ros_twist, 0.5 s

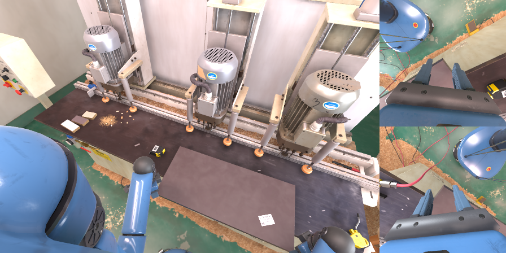R 351 -312 900, 0 0 -100, -73 68 0, 50. L 326 318 900, 0 0 -100, 68 73 0, 50. Base. Head 24 49. Camera 101 32 1714, 60 27 -75, 41 -91 0

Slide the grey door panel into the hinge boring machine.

right_twist: {linear: {x: -0.001, y: 0.011, z: -0.075}, angular: {x: 0.00, y: 0.00, z: 0.00}}
right_gripper: {position: 0.050}
left_twist: {linear: {x: 0.003, y: -0.006, z: -0.075}, angular: {x: 0.00, y: 0.00, z: 0.00}}
left_gripper: {position: 0.050}
cmd_vel: {linear: {x: 0.000, y: 0.000}, angular: {z: 0.000}}
head: {pan: 0.00, tilt: 0.00}
